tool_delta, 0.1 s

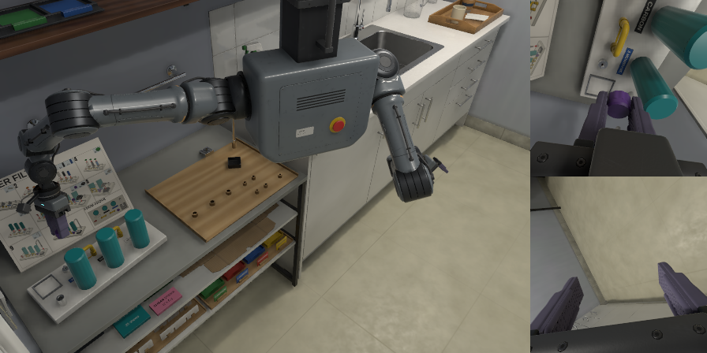R 658 1052 1214, 68 70 21, -65 71 -26, 94. L -617 923 828, 3 97 -24, 87 -14 -48, 29. Base. Camera 1118, 0 65 76, 100 0 0

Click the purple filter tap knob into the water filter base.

R500500500 L490484540503497481471 B500500500
